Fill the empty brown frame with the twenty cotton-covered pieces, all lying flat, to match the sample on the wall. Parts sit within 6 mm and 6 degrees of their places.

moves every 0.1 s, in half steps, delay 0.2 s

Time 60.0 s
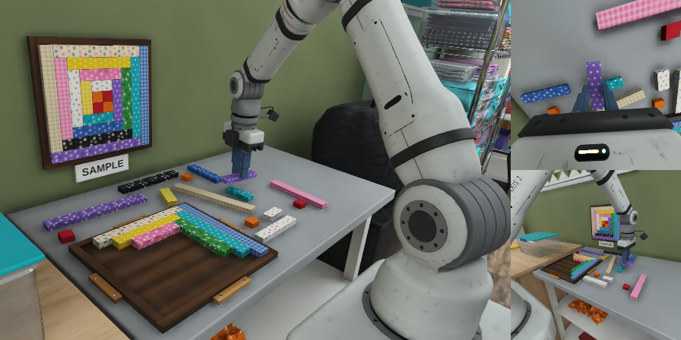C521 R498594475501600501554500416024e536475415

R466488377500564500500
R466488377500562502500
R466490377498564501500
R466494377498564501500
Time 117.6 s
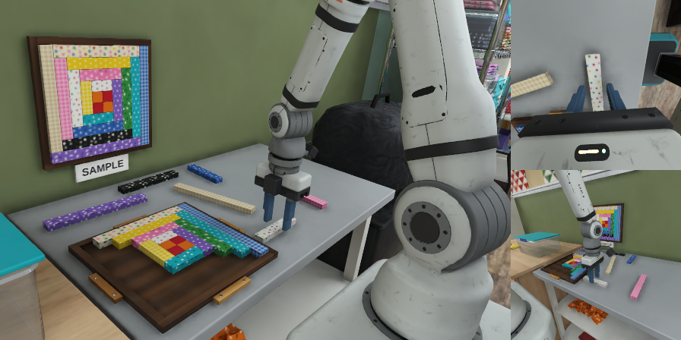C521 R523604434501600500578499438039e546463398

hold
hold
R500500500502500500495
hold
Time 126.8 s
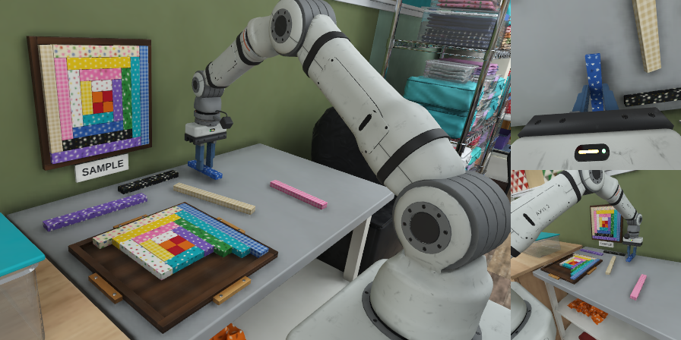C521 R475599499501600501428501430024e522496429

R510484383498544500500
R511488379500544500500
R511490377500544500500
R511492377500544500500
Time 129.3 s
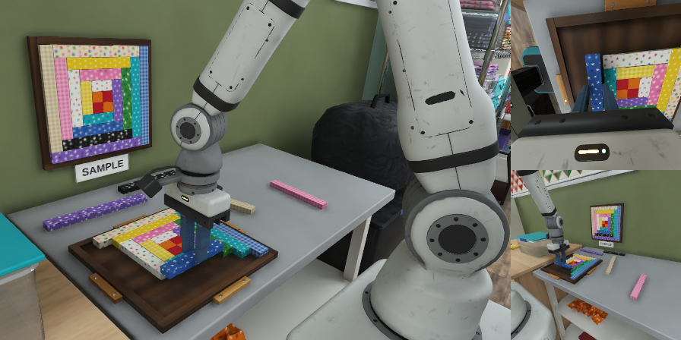C521 R484597391500600500423500564024e533461374

R500524502
R499524506
R500516508
R499506512
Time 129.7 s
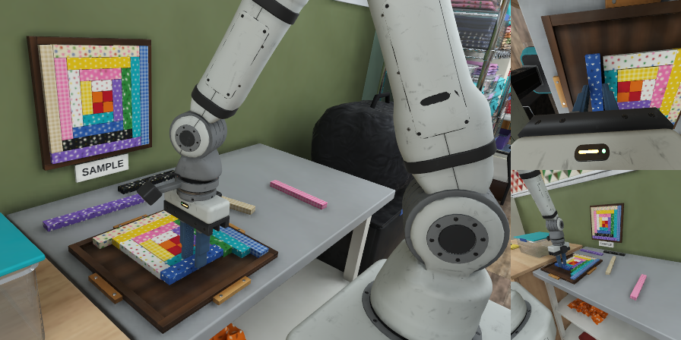C521 R484601392501600500423500564024e529463376

R499500512
hold
hold
hold
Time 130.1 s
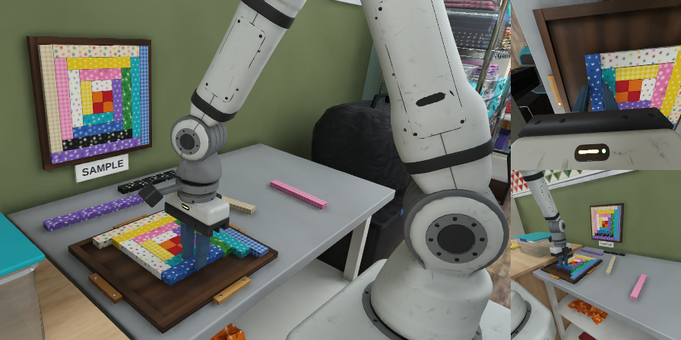C521 R483601393501600500423501564024e529463377

R500500502500500500510
R500500502500500500509
hold
hold
R500500500
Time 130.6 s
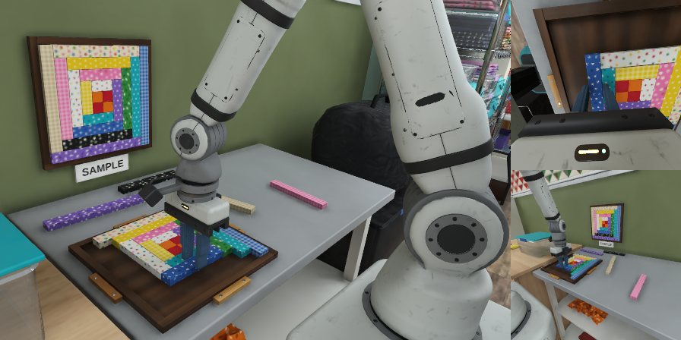C521 R483602394501600500423501563033e528463377

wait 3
R501486502500498500507
R504472507500494500500
R518466527500482500500
R532470549500470500500
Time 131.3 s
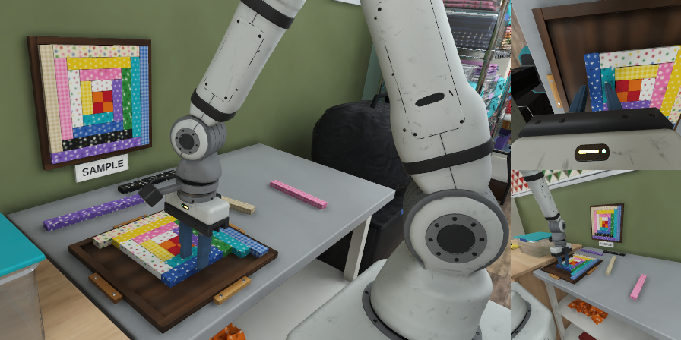C521 R484599394501600500422501562037e531462377

R548478575500460498500
R558484592500454498500
R565492604500452500500
R568498609502450500500
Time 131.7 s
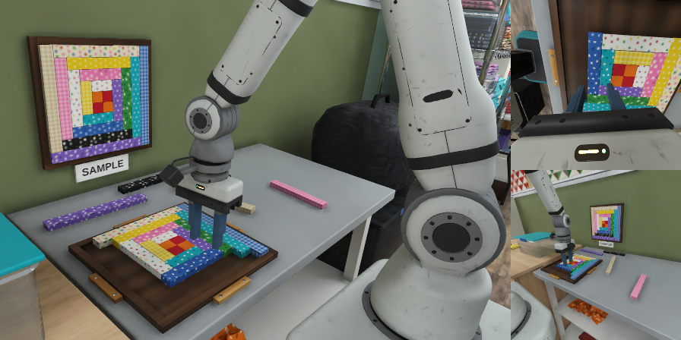C521 R491594405501600500410501544040e538460380

R570500609502450500500
R570500609502450499500
R570500611500452498500
R570500611500450498500
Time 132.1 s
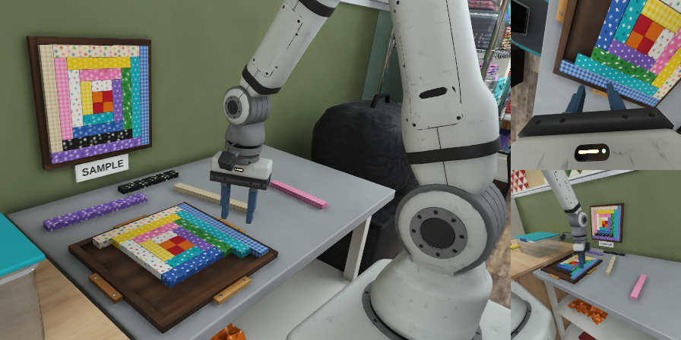C521 R504594426500600500401500511040e544460389

R572500612502450499500
R572500612502450499500
R570502611502452499500
R568508611500450498500
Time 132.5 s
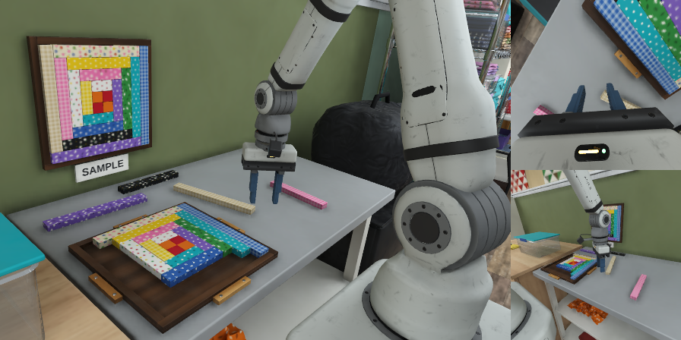C521 R518594448500600500403500477040e549463400

R565514604500450498500
R561522597502452500500
R551526580502456500500
R539528561502464499500
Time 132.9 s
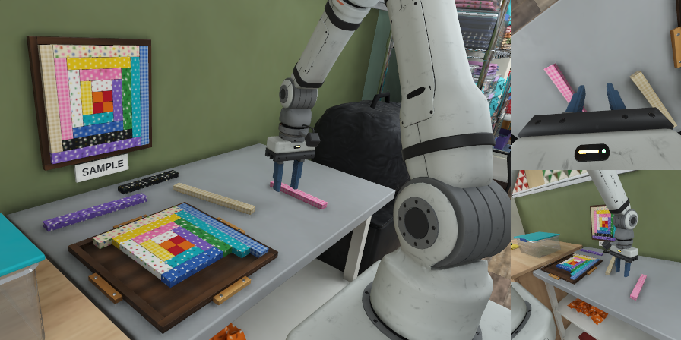C521 R532596470501600499416500445040e553468413

R524522539500474498500
R513516524500484498500
R505508512
R501504502502498500500
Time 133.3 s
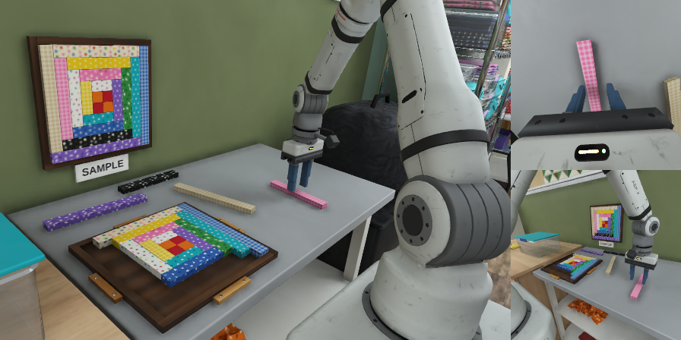C521 R539600481501600499431500428040e554473421

hold
R500498500
hold
R500504500
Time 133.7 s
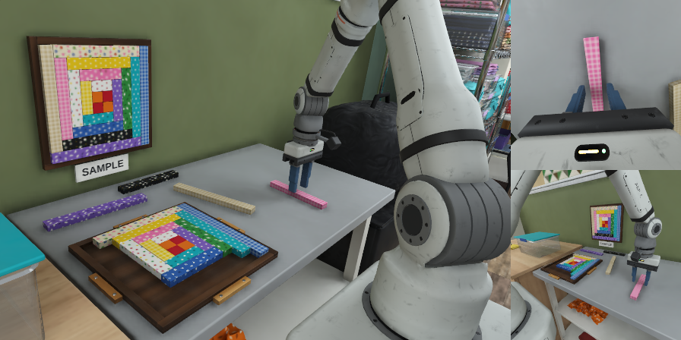C521 R539601482501600500432501426040e555473421

R500514498
R500518498498500500480
hold
R500502500500500500500
hold
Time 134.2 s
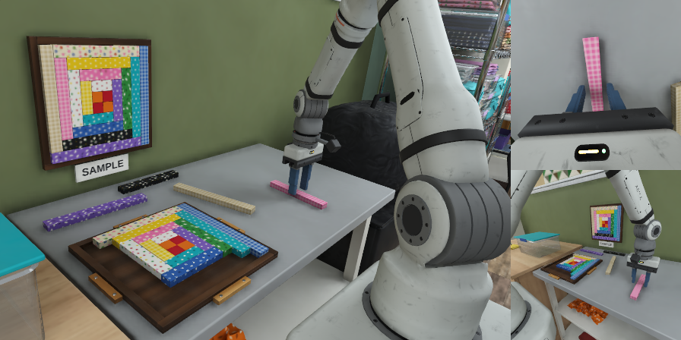C521 R539604481501600500432500426034e554475423

R500500500
hold
R500500500500500500495
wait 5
R499486498
R494470492
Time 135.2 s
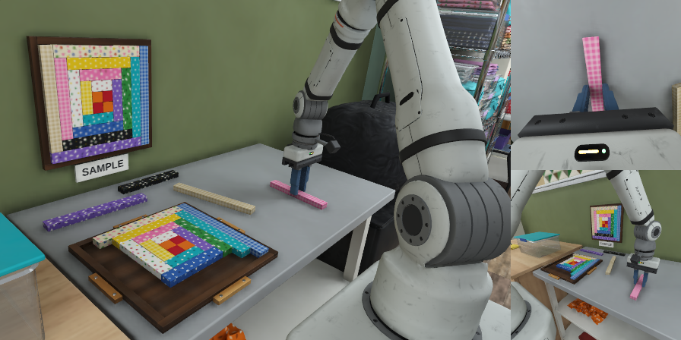C521 R539604481501600500432500426024e554475423

R477462474
R460464453
R438470432500498500500
R424476414
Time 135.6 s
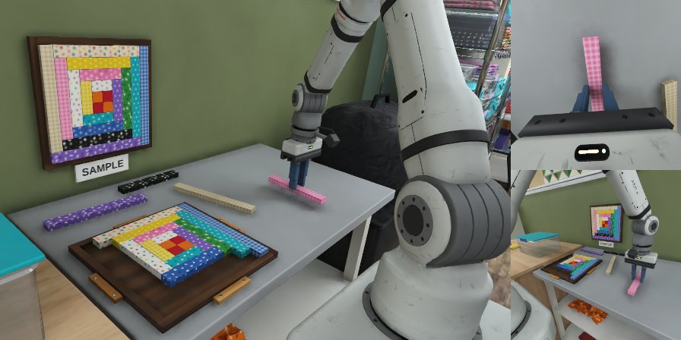C521 R535598477501600500432501426024e553470416

R414484403
R409490398
R409492398498498501500
R410492396
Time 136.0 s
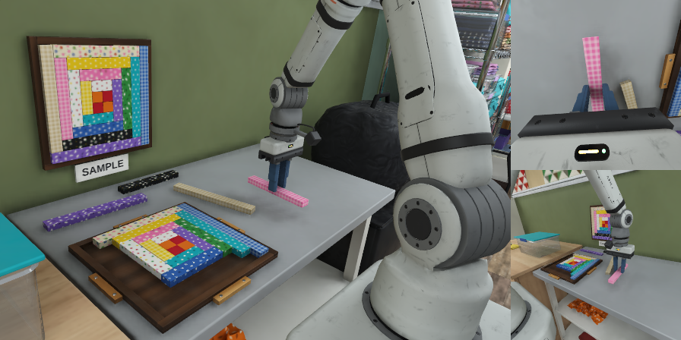C521 R519594458501600501433501426024e547465404

R410492396500498502500
R407492398500498500500
R407492398
R407492398498498501500
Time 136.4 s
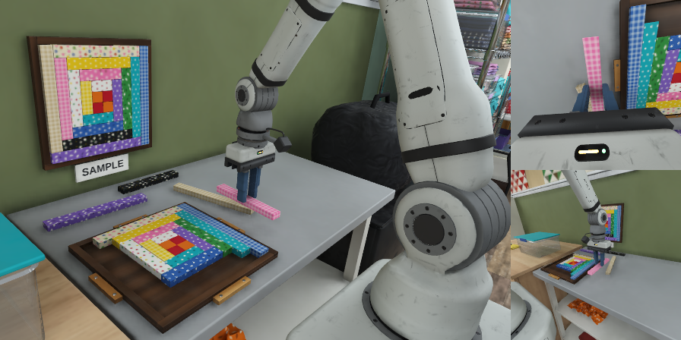C521 R501592438501600501434501425024e541462393

R408492396
R408492396
R405494397500498500500
R407500398
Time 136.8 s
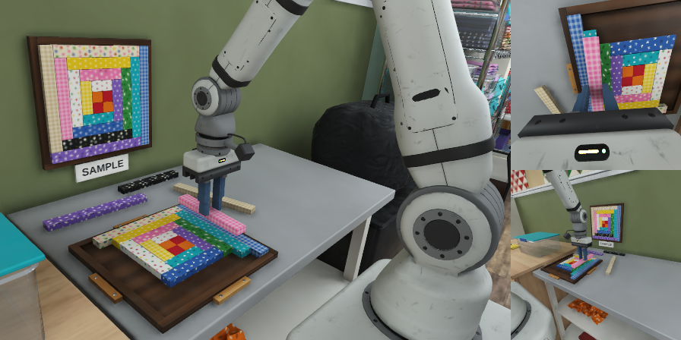C521 R482591417501600501435501424024e534462384

R412508403498498501500
R421516411498498501500
R433522426
R448524442
